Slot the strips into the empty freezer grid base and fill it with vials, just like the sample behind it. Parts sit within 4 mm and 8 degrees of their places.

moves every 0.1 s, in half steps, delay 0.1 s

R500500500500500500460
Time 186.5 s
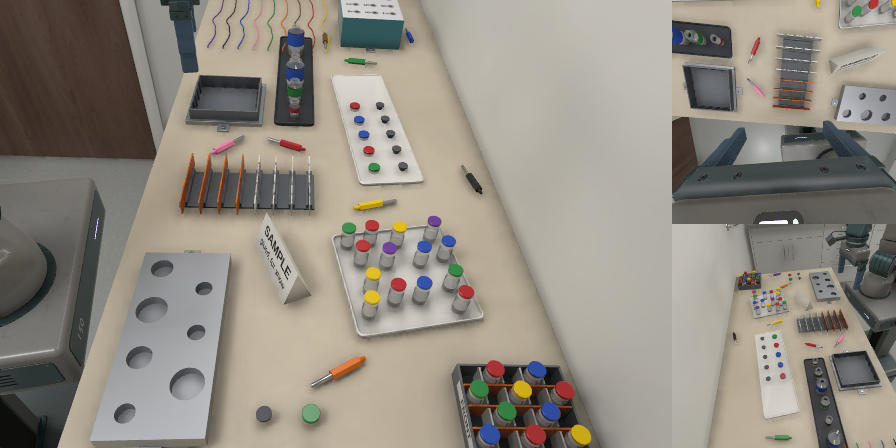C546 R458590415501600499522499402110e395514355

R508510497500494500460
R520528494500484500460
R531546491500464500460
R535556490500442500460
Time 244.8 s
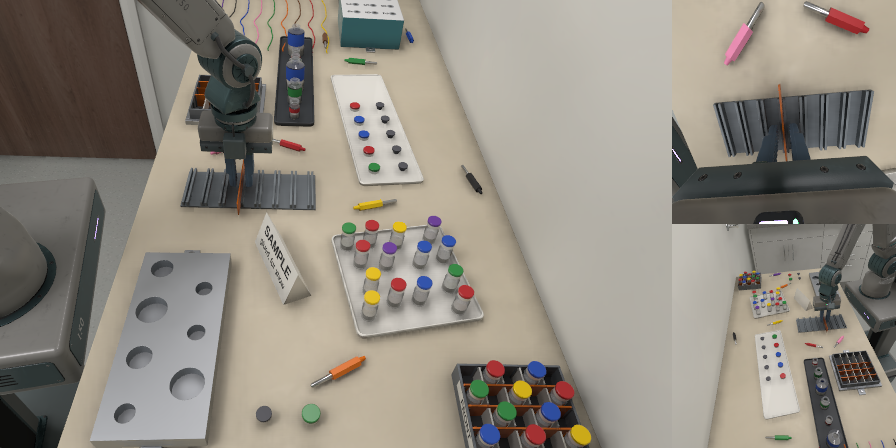C546 R473646409500600500600500504016e428522370

hold
R500488500
R500466500
R497444509500504500500
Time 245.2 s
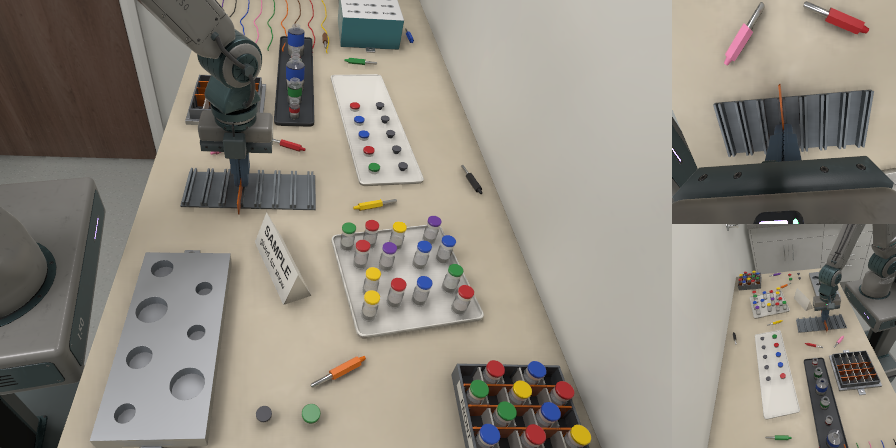C546 R473646409500600500600500504001e428522370

R493436524500510500500
R488446547501526499500
R481468568501548499500
R478486582504566499500
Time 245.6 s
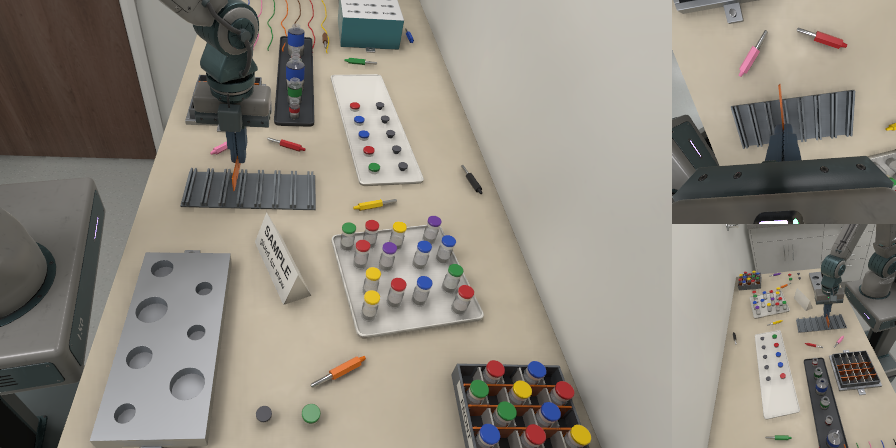C546 R472635413501600501600499496001e421519368

R478498585504574499500
R478500582504578496500
R478500582504578496500
R480500584506578497500
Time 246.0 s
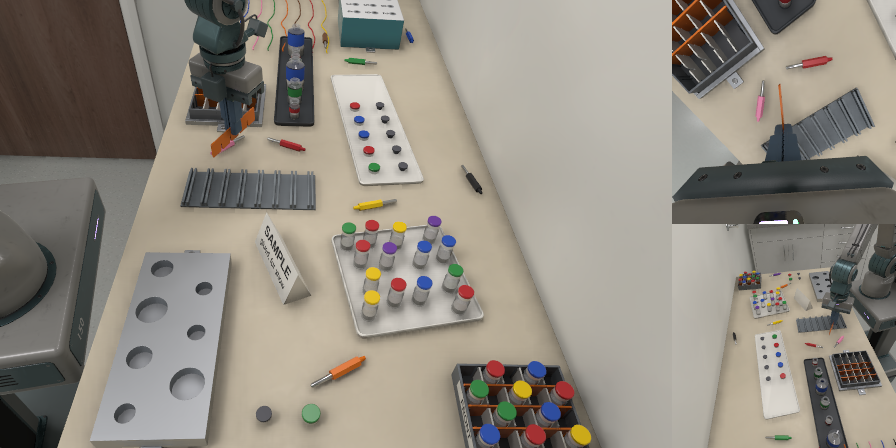C546 R468633430504600502586498450001e420520375

R478500582504576499500
R478500582503576497500
R477500581504578496500
R480502581504574496500
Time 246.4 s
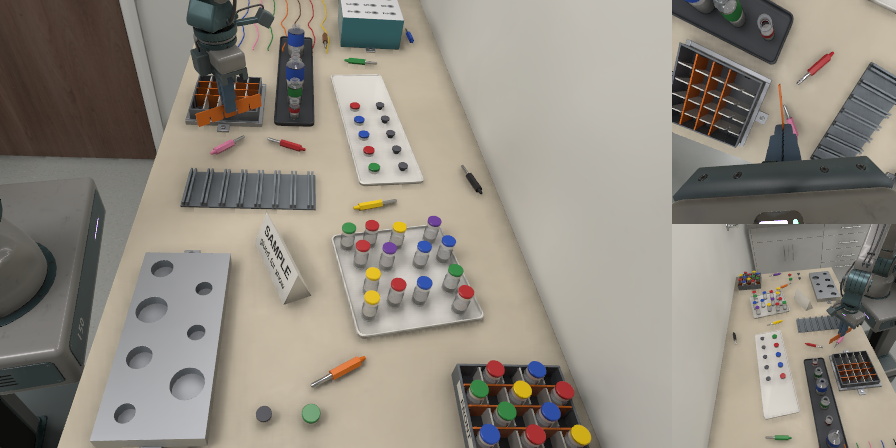C546 R463633447507600502549498413001e420523385

R480504581504564499500
R481512571503544500500
R485520552501522499500
R492520528501508499500
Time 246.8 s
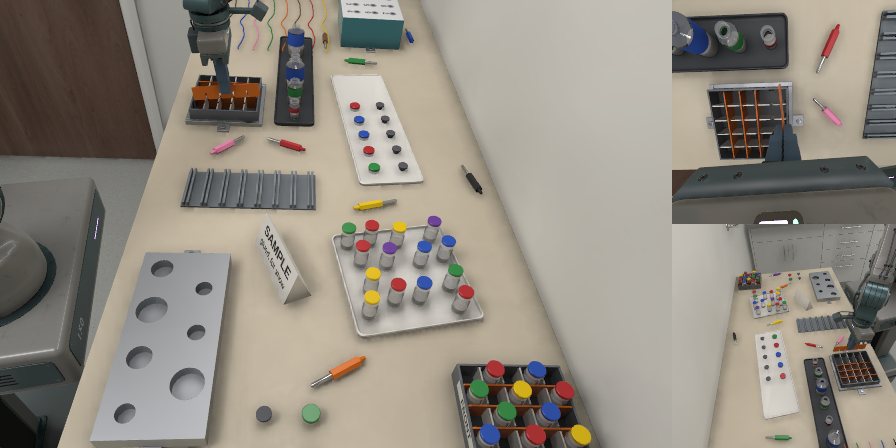C546 R459634463509600500507500400001e418528397

R497512511
hold
hold
hold
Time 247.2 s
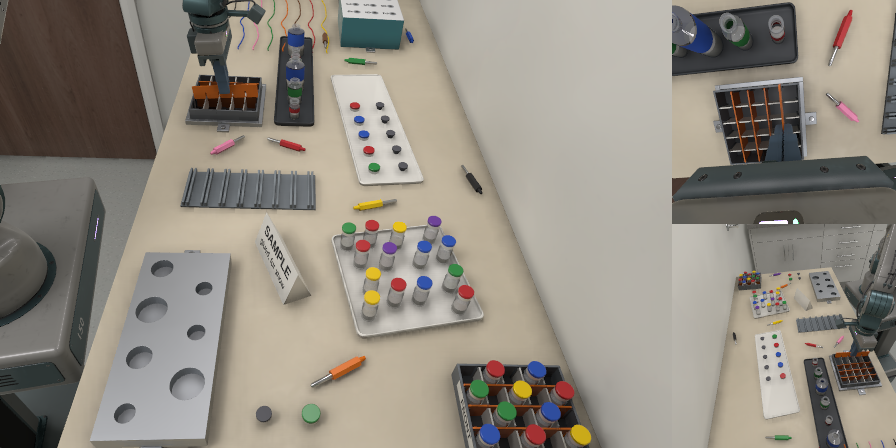C546 R458637466510599500504500400001e418530400

R499504499
R496508499
R493512499
R490514499
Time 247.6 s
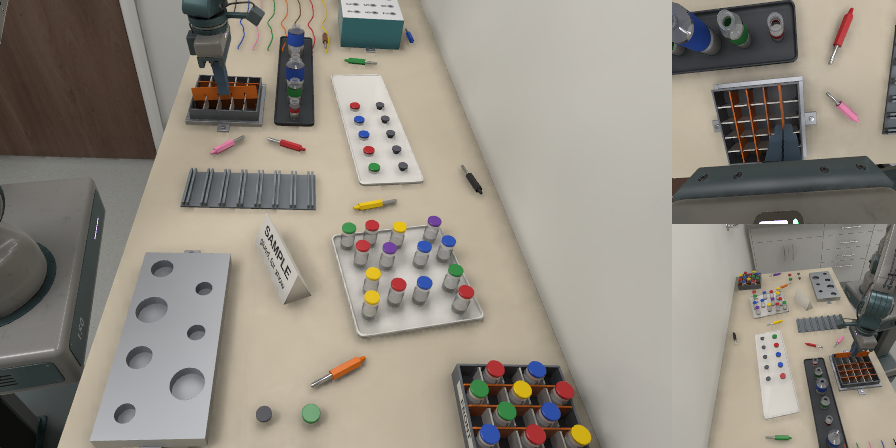C546 R458638466510599501504500400001e418530400

R492512500500500503500
R497510500500500506500
R499512501499498510500
R500514500500498511500
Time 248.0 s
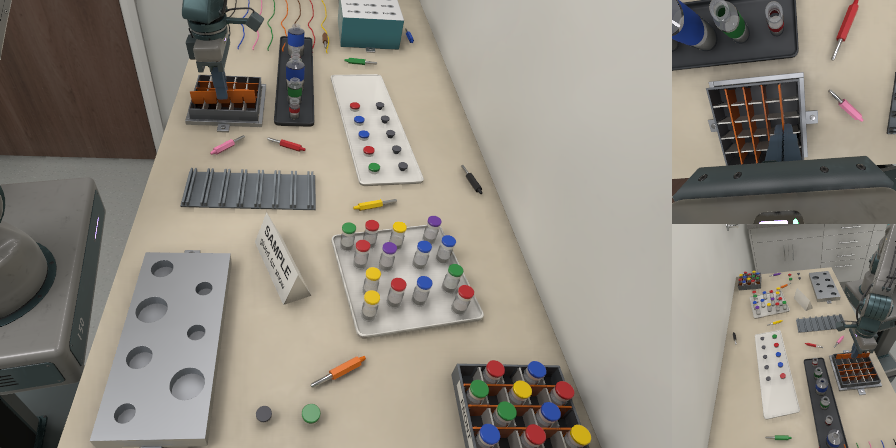C546 R457640466508600501504500400001e419531401

R503518500500500511500
R503522500499500510500
R503522500
R503520500500500503500
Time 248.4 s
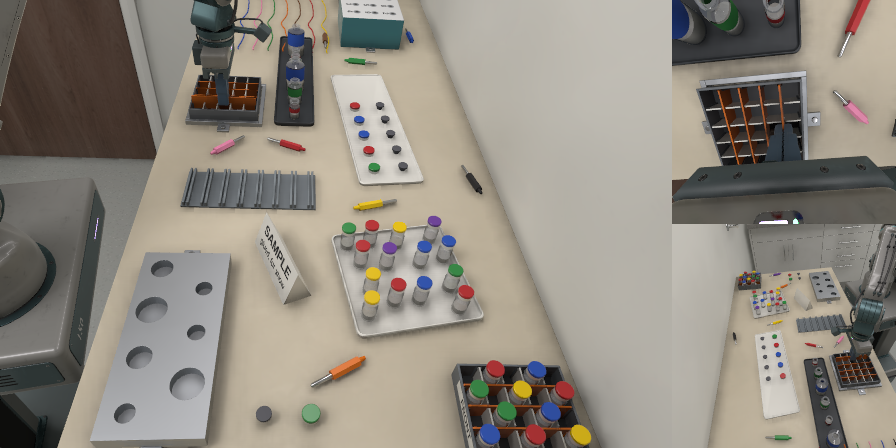C546 R457644466500600500505500400001e423533403

R501514499
R501510499
R500506500
hold
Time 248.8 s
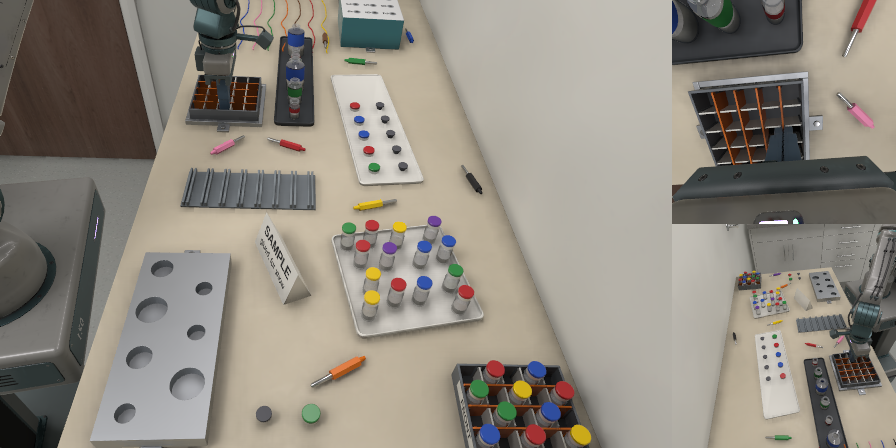C546 R457647466500600500504500400001e424535404

hold
R500502500500500500515
hold
R500502500
hold
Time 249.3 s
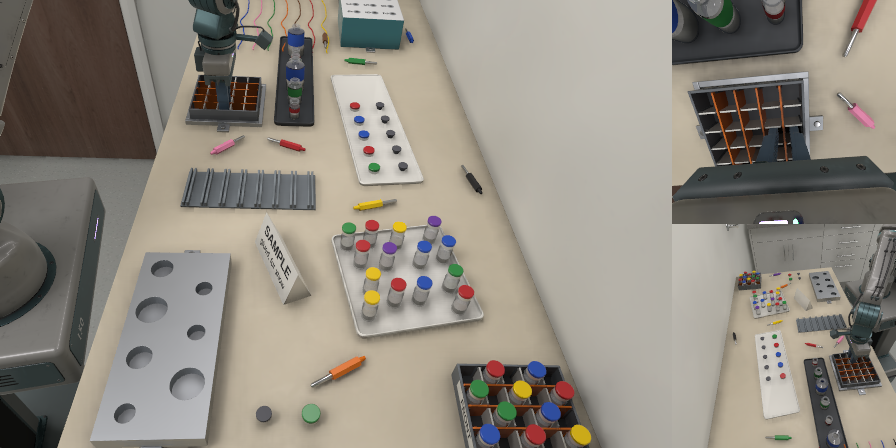C546 R457647466501600500504500400016e424535404

R500494500
R500482500
R500468500
R499454499
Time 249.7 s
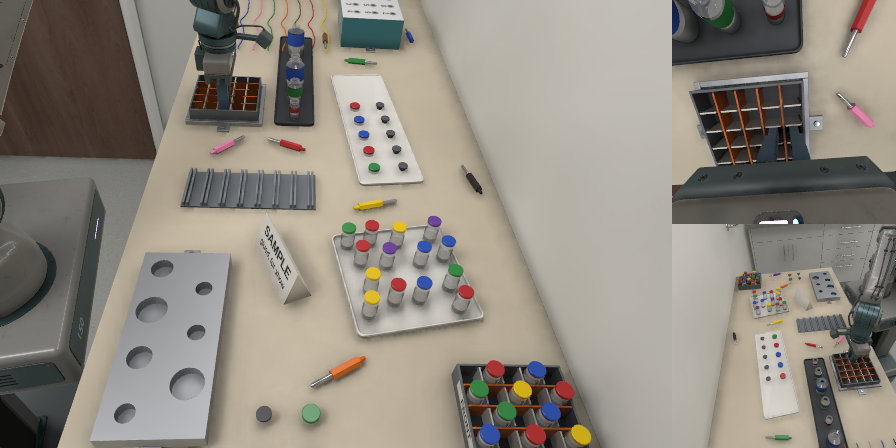C546 R458646466500600500504500400016e424534403

R499458499
R499476499
hold
hold
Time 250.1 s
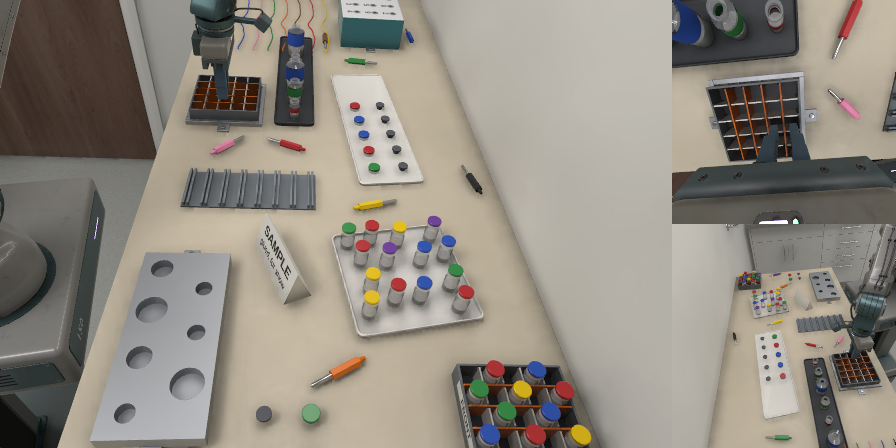C546 R457638466500600500504500400016e422532400

hold
R511486486500500500514
R525472469
R547464440
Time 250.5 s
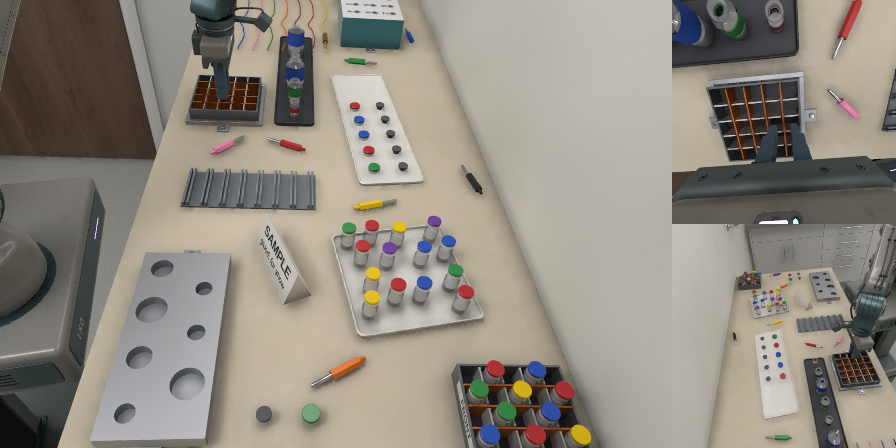C546 R458638465500600500505500400030e422531400

R564468420
R578480403
R585492393
R588498390
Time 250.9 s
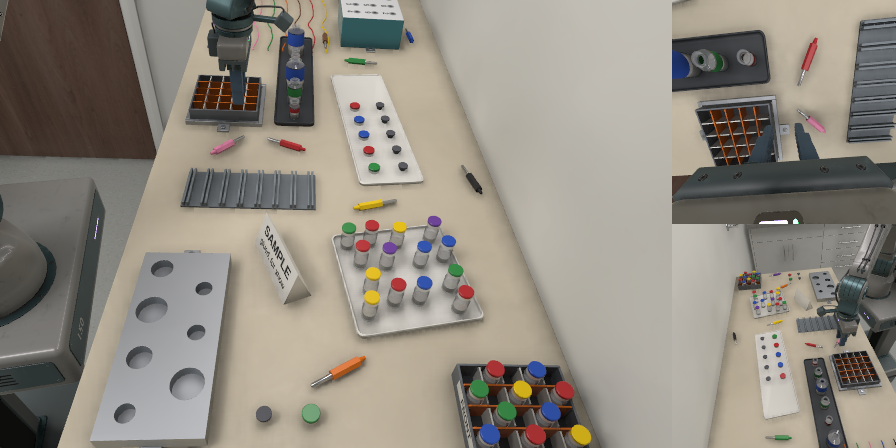C546 R470632451500600500504500400030e424527390

R588500390
R587500389
R587500389
R588500390
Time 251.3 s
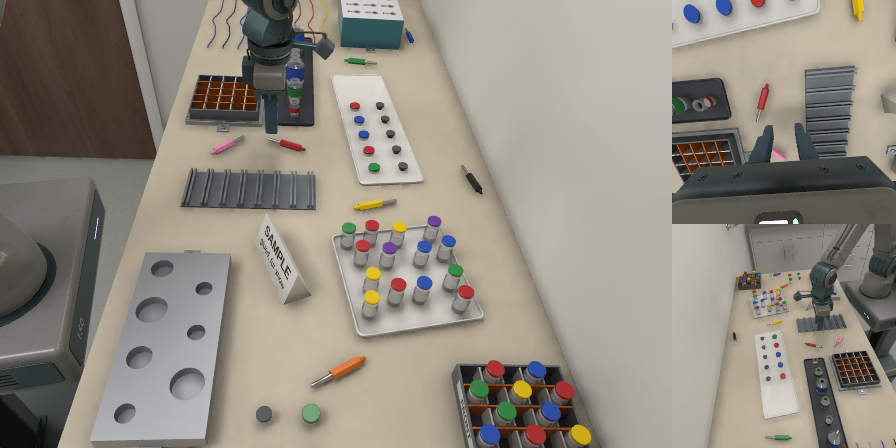C546 R487632429500600500504500400030e429525381

R588500390
R588500390
R588500390
R588500390
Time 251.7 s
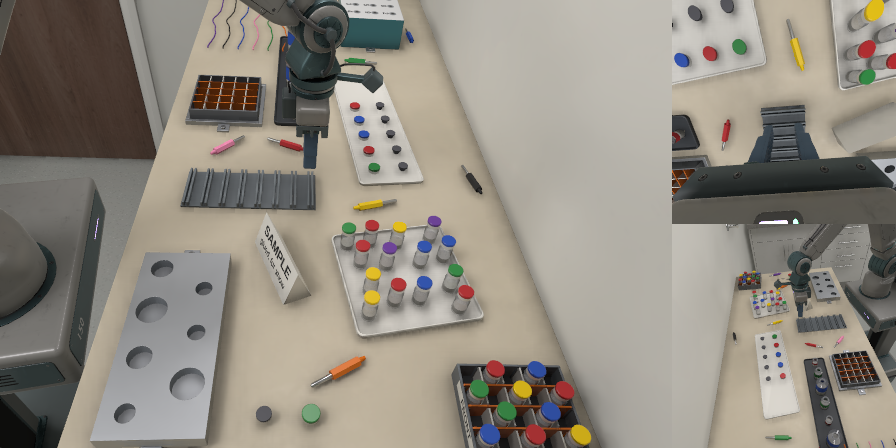C546 R505632406500600500504500400030e436527374

R588500390
R587500389
R587500392
R587500392
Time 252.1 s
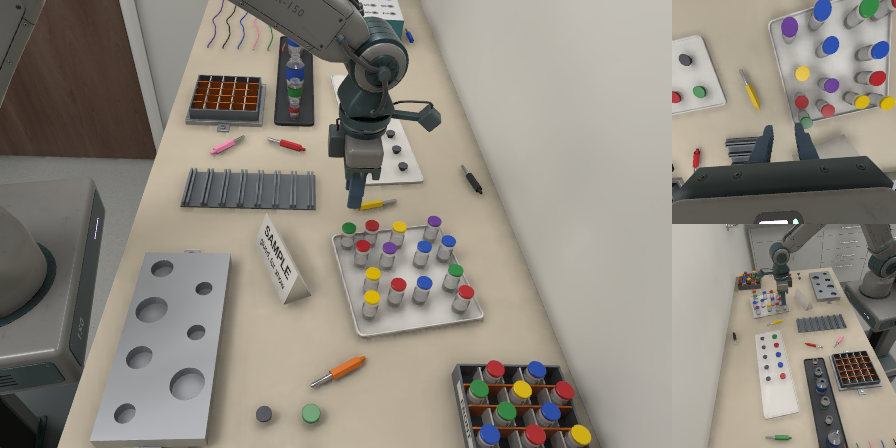C546 R522632384499600500504500400030e446531368

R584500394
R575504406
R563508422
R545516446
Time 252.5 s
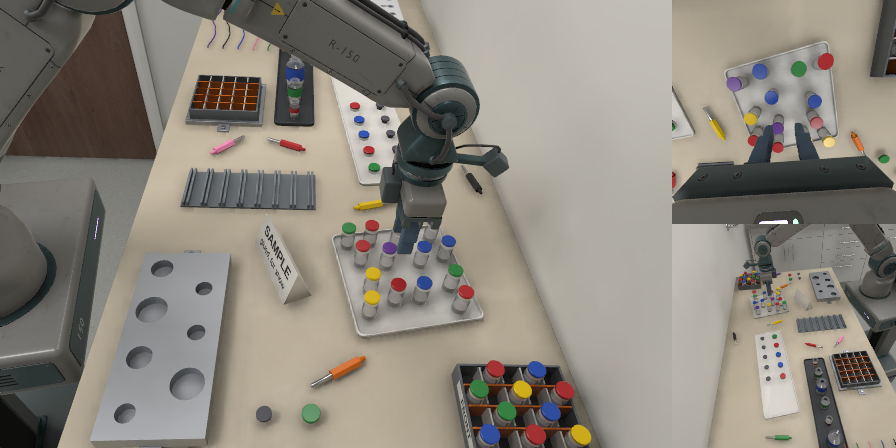C546 R539632363499600500504500400030e457539360

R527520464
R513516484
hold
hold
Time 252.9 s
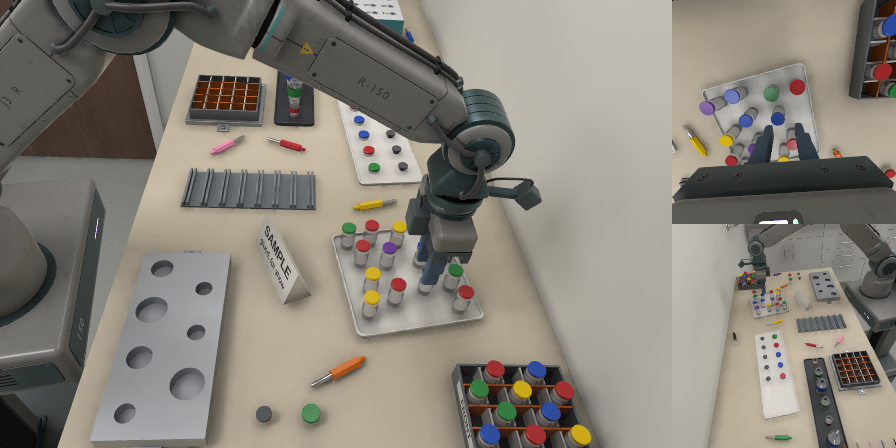C546 R545635355499600500504500400030e463544356

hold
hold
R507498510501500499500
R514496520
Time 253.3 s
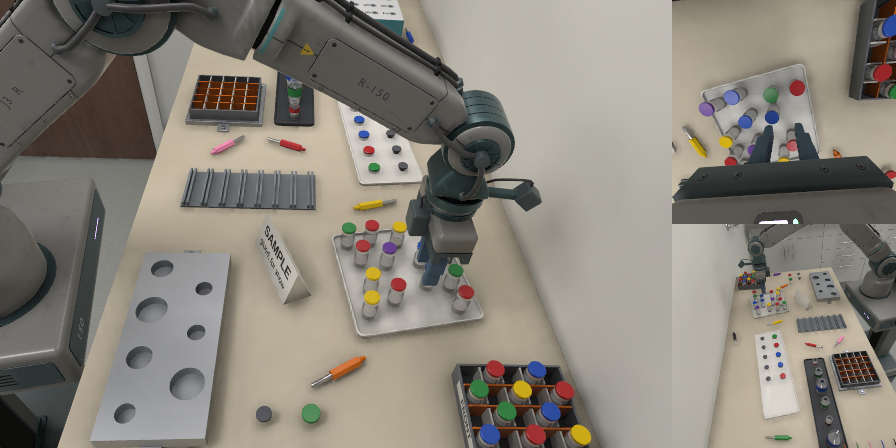C546 R545635355500600500504500400030e463544356

R517498525
R516502521
R510502513
hold
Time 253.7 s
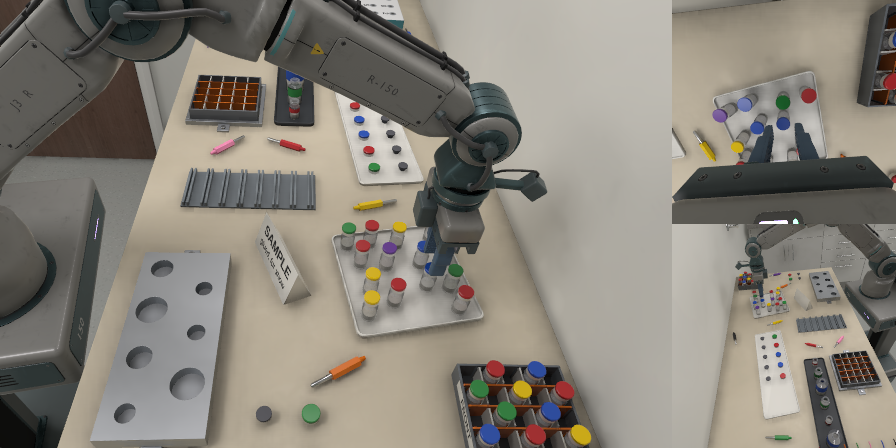C546 R548635359500600500504500400030e465547358

R500500500
hold
hold
R500508497
R500516497
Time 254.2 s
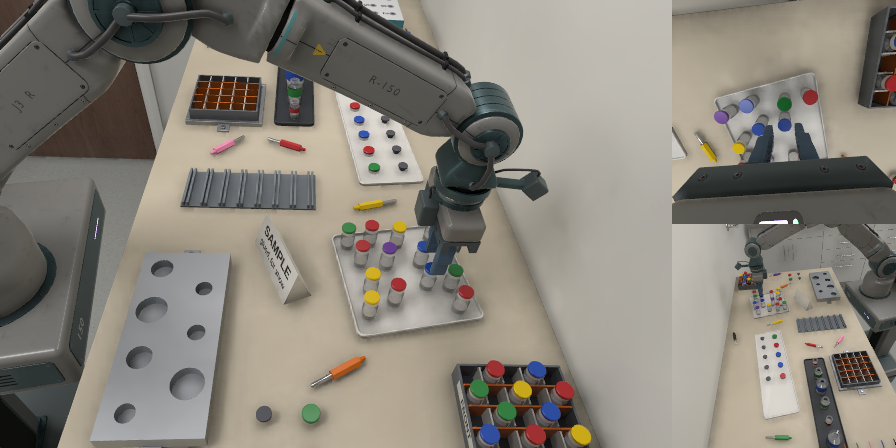C546 R549635359500600500504500400030e465547358

R501530499
R500536500
R500528500
hold
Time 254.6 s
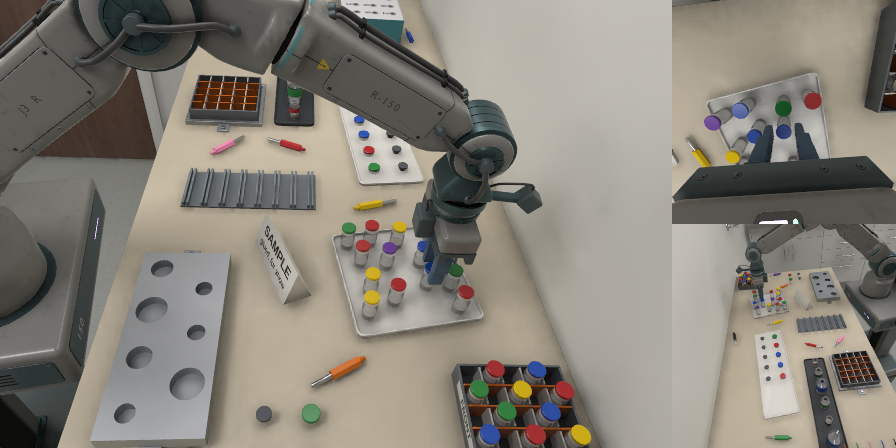C546 R549641359500600500504500400030e467549358

R500500500
hold
hold
R500498500500500500487
hold
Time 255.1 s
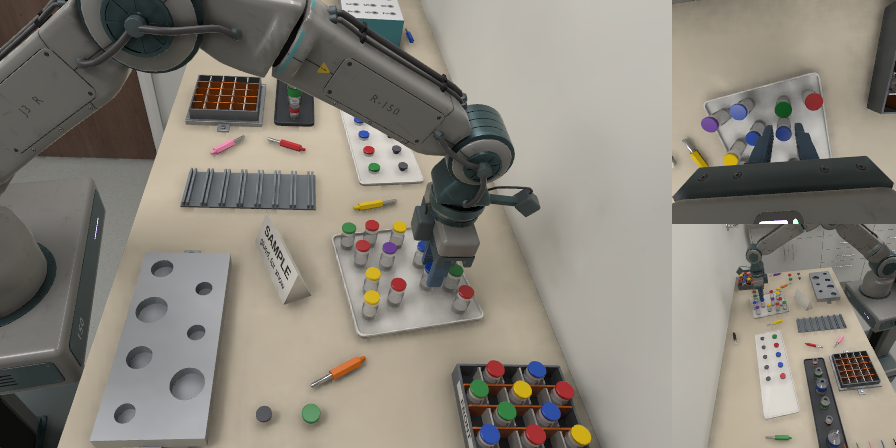C546 R549642359500600500504500400027e467549358

hold
R500500500
R500488500500500500496
R500466500
R499440501
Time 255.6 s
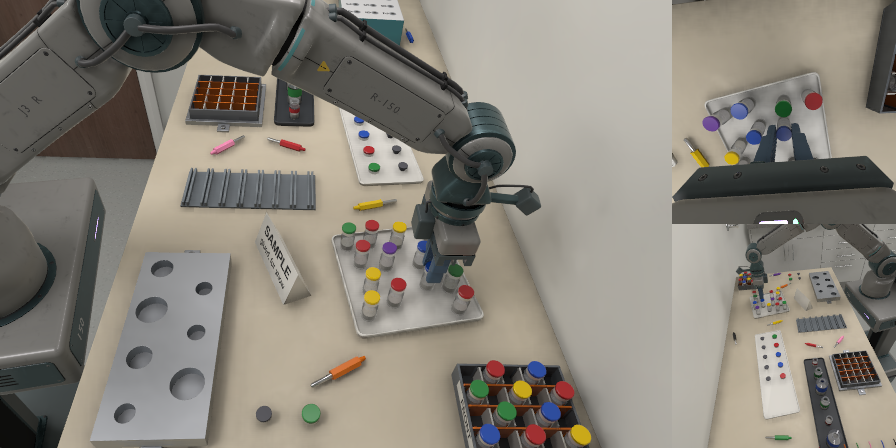C546 R549640359500600500504500400020e467549358

R496422504
R482428527
R461448560
R440474593
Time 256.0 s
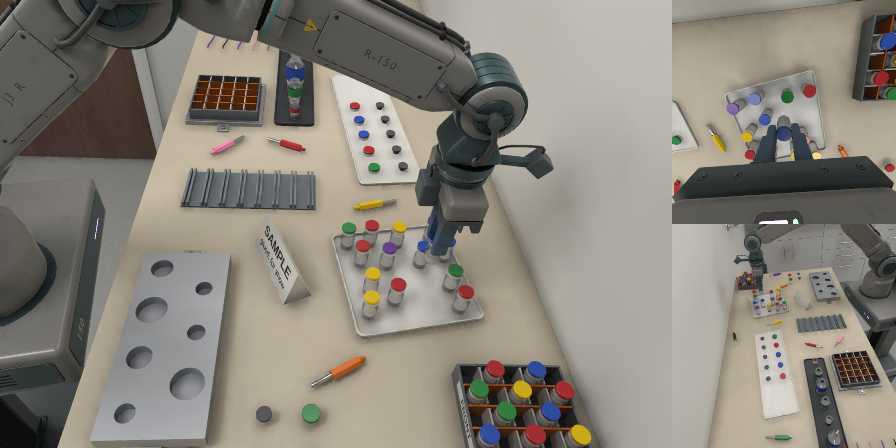C546 R546627362500600500504500400020e462544358

R428490608499500501500
R422498614
R422500617
R422500617
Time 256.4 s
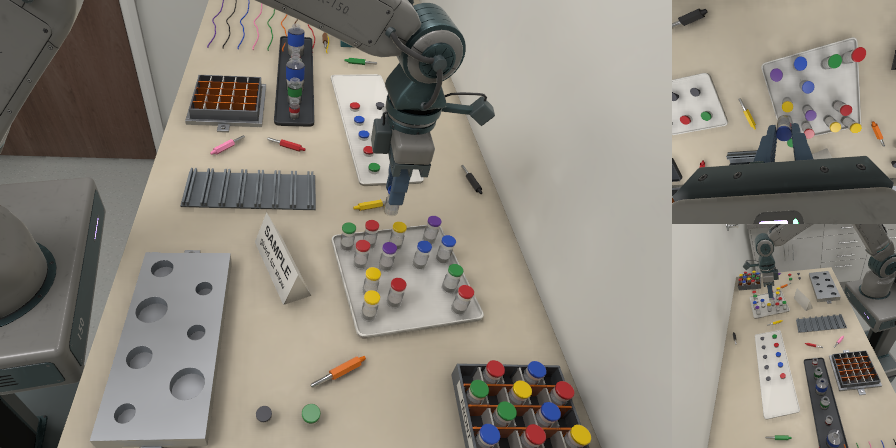C546 R532624384500600500504500400020e452536367

R422500617
R422500617
R422500617
R422502617
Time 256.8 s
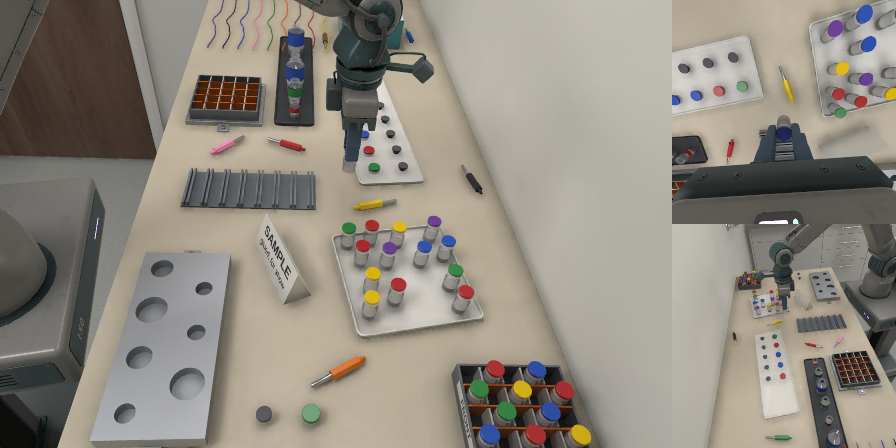C546 R517624408500600500504500400020e443531375

R422500617
R422500617
R422500617
R423502615
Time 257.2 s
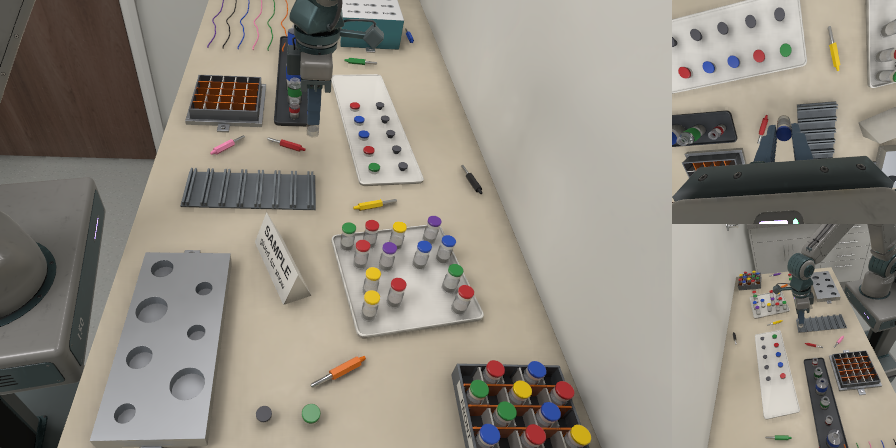C546 R501624431501600500504500400020e436529383

R422502617
R423500618
R423498618
R423500615
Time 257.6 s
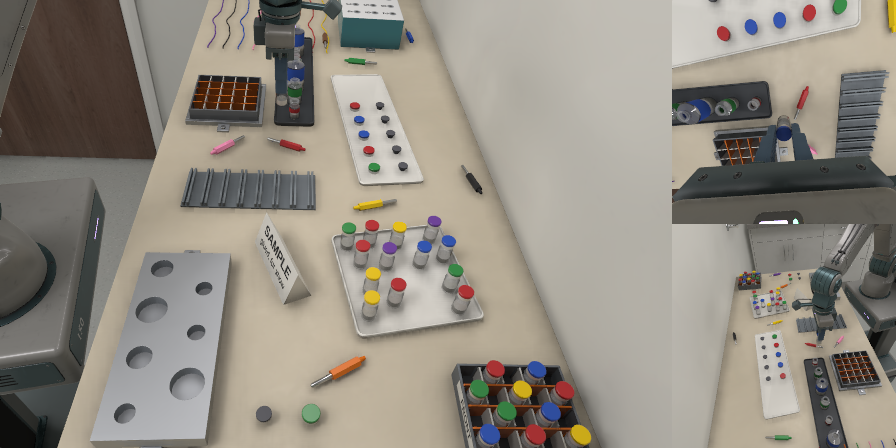C546 R486625455501600500504500400020e432531393

R423500615
R426502612
R432504604
R444512583500500503500
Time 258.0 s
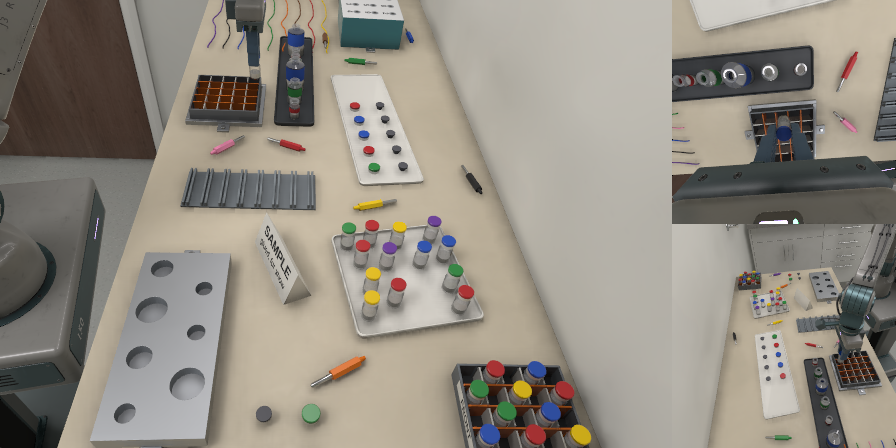C546 R471625478501600500504500400020e428537405

R460522561
R475532537
R487538519501500499500
R496532504
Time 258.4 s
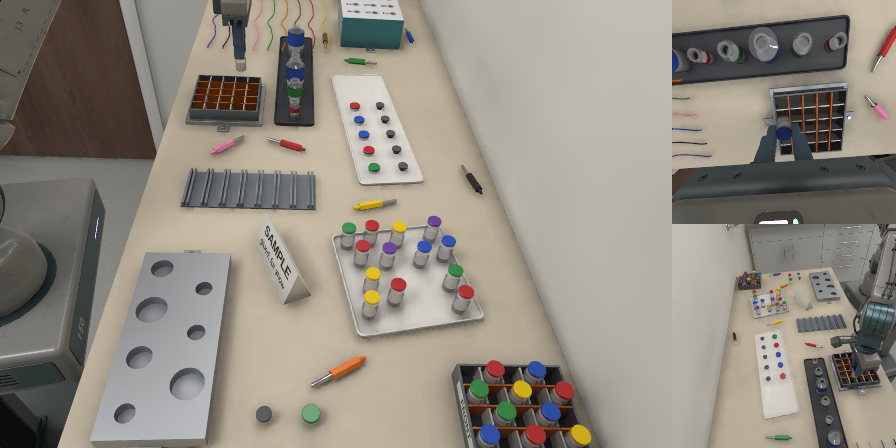C546 R463630489500600500504500400020e426543414

R501518499
hold
hold
hold
R500502500
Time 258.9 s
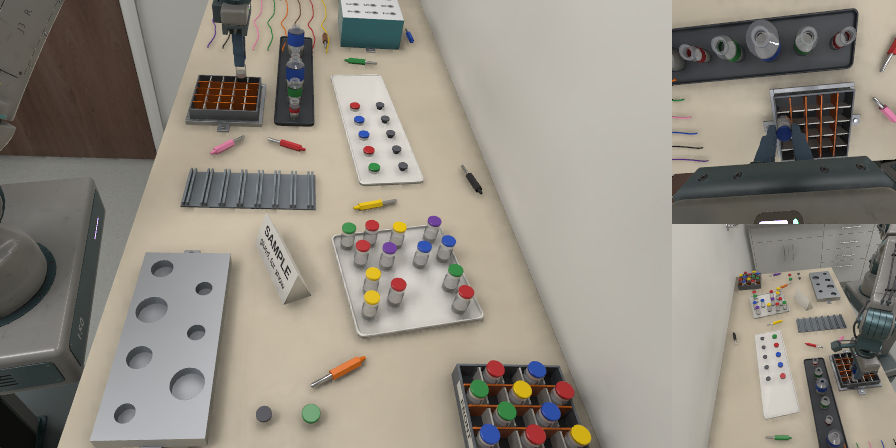C546 R463633490500600500504500400020e426545415

R500506500
R501516499
R500524497
R501528499
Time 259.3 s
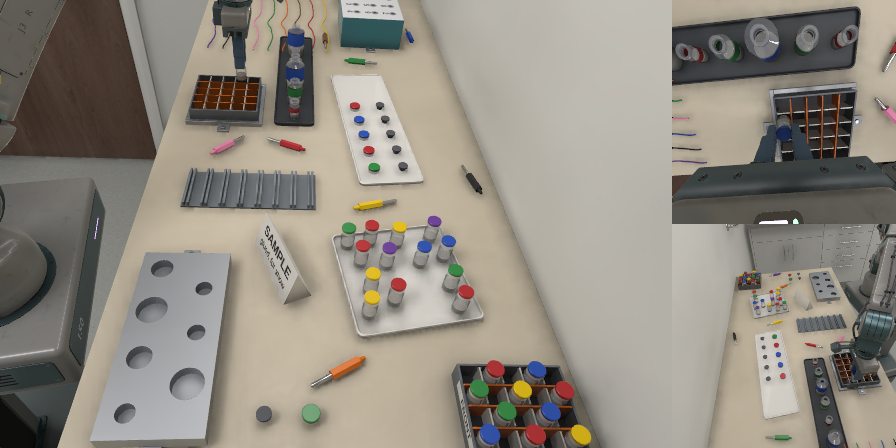C546 R463635489500600500504500400020e427545415

R500528500
R500528500
R500528500
R500518500
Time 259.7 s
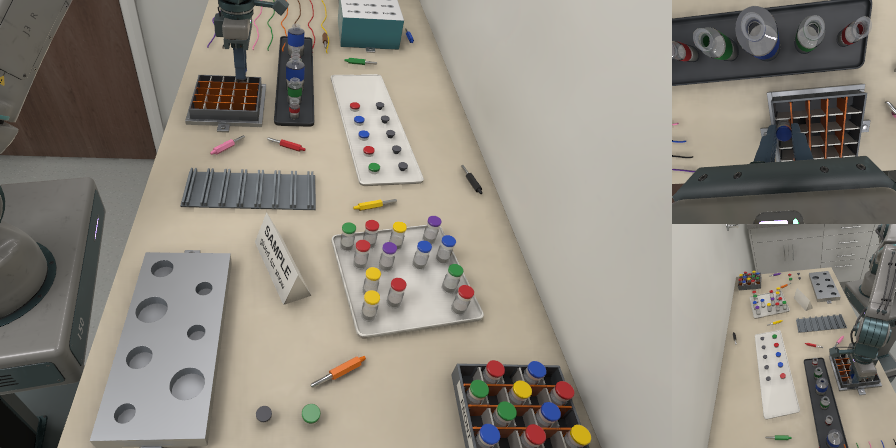C546 R463641489500600500504500400020e427547416

hold
hold
R499506499500500500510
hold
hold
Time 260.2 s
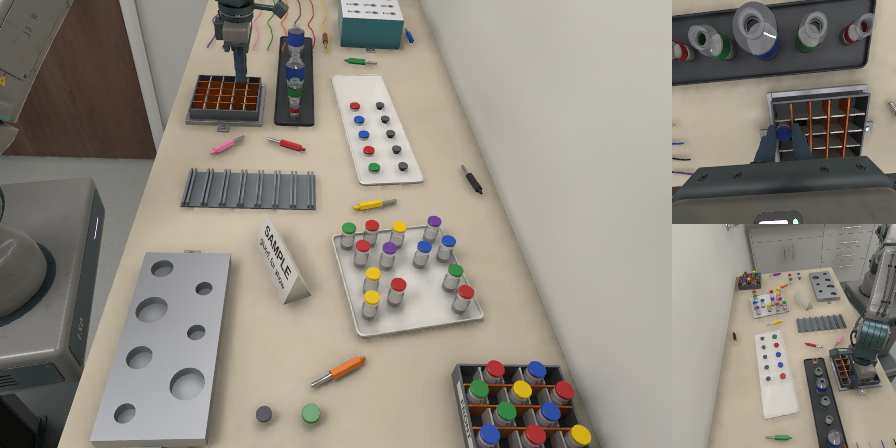C546 R463642489500600500504500400022e428547417

hold
R501484499
R501462499
R510448482
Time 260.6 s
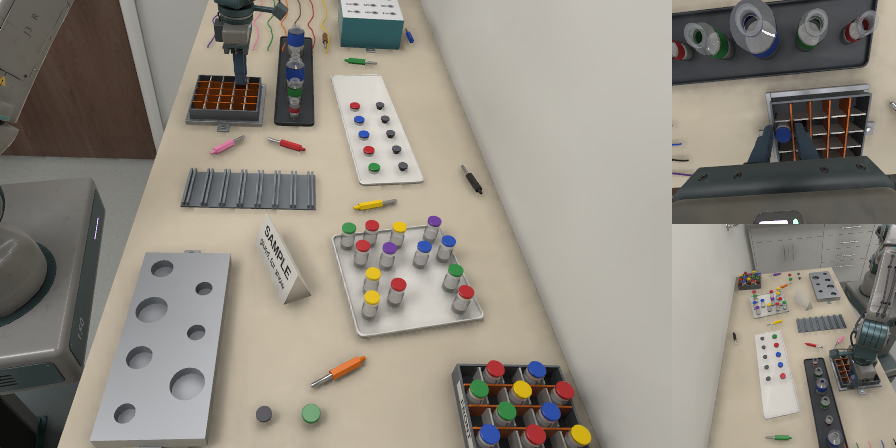C546 R463642489500600500504500400030e428547417

R526450450
R547464415
R561480389
R565494373
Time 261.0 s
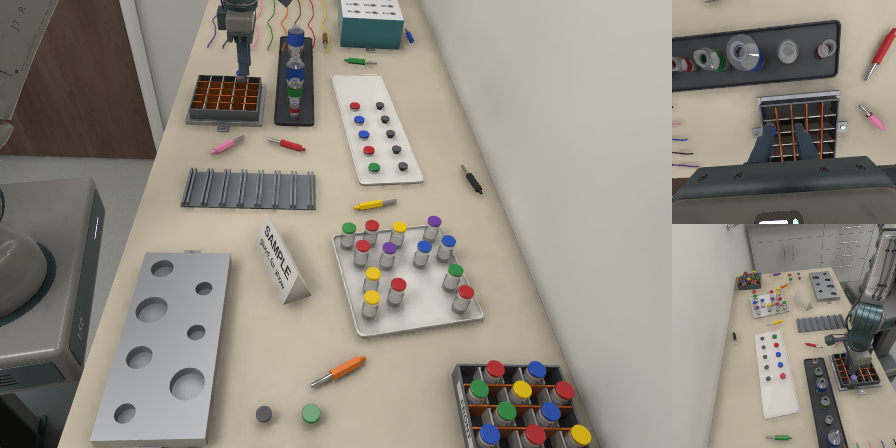C546 R468633481500600500504500400030e428540409

R568500371
R569500369
R568500371
R568500371
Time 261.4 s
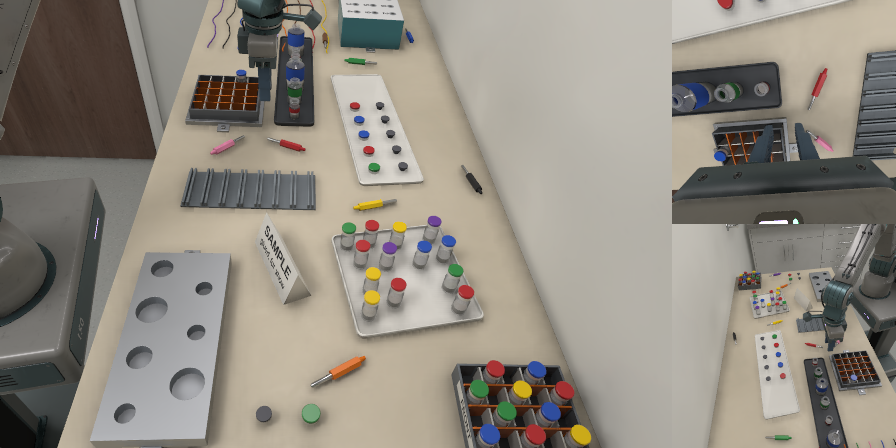C546 R481632455500600500504500400030e431532395

R568500371
R571500371
R569500369
R569498372
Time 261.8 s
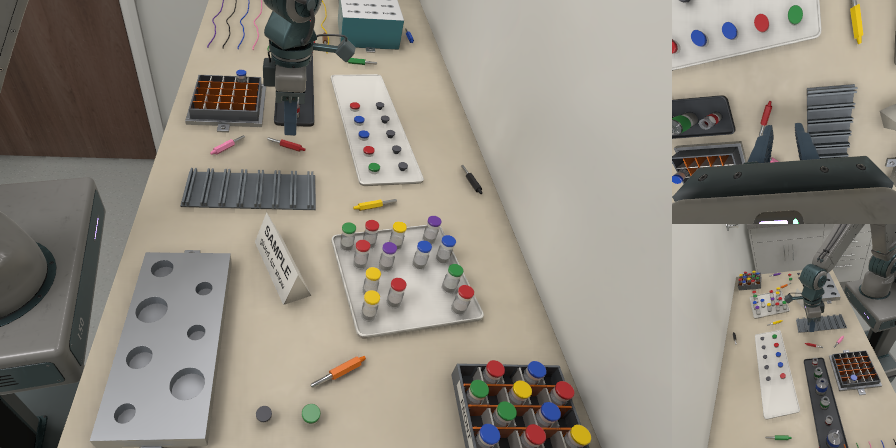C546 R495632429500600500504500400030e434528383

R568500371
R568500371
R568500371
R569500372
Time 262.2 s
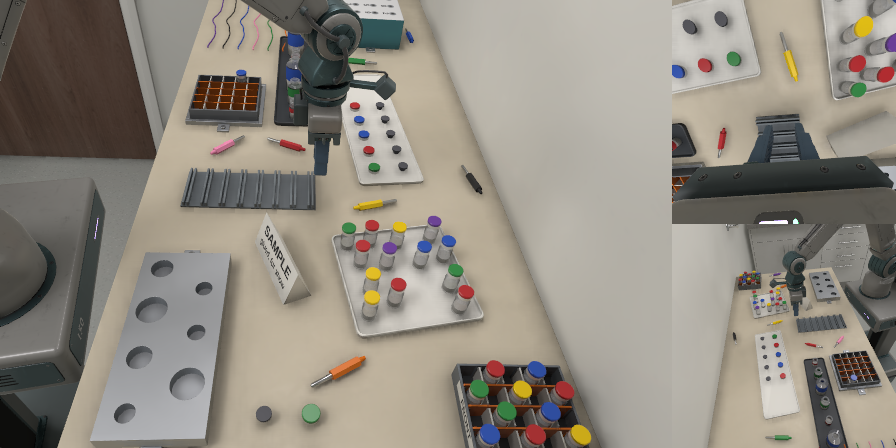C546 R509632403500600500504500400030e439528373

R569500372
R569500372
R569500372
R564500381
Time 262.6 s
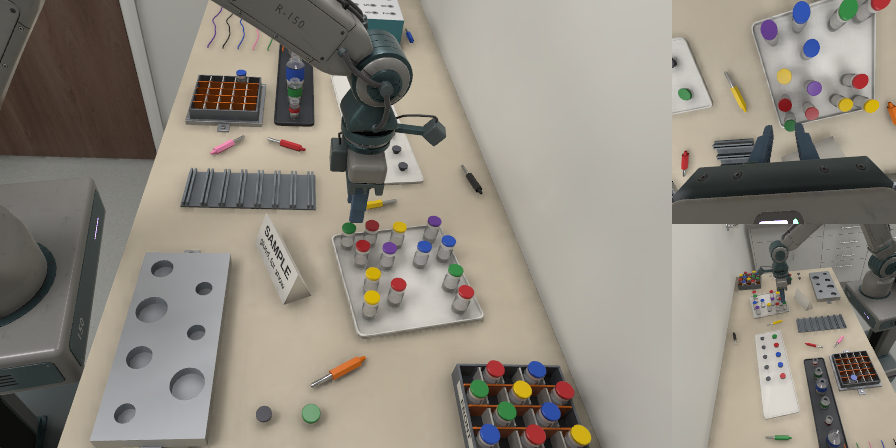C546 R522632377499600500504500400030e446531365

R555504395
R543508419
R529516445500500497500
R517516469
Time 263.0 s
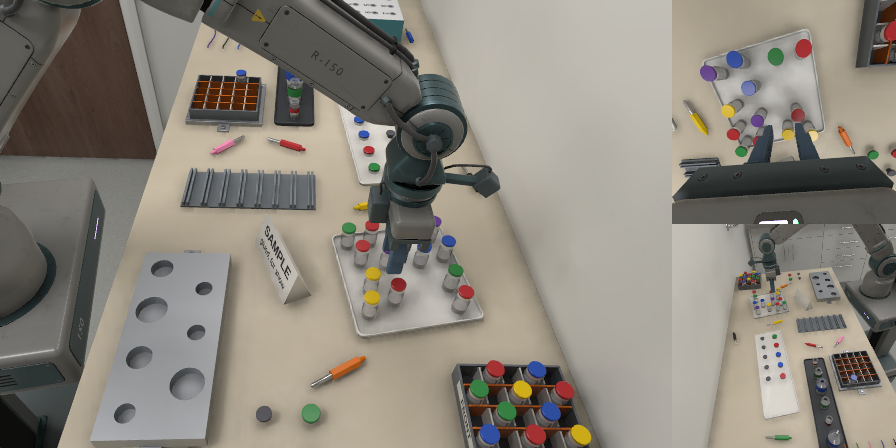C546 R533633355499600500504500400030e454536356

R507510487
R503502497
hold
hold
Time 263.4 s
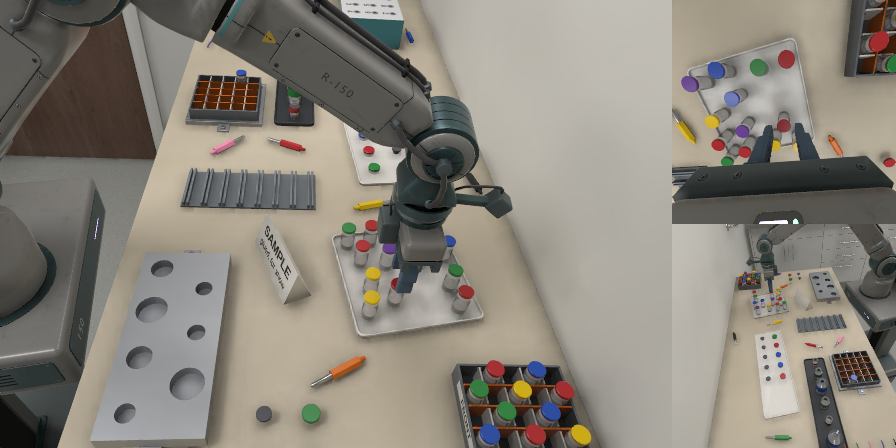C546 R536635351500600500504500400030e456538355

hold
R500508500
R500516500
R500530500
R500536500
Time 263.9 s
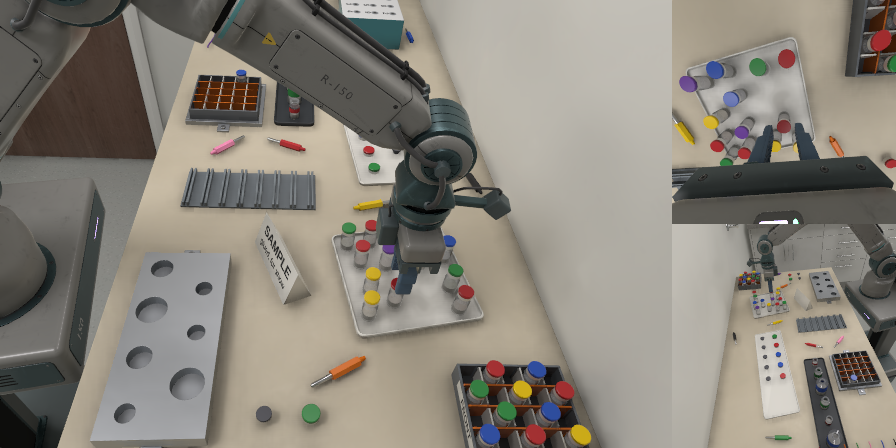C546 R536637351500600500504500400030e457538355

R500528500
R500512500
hold
hold
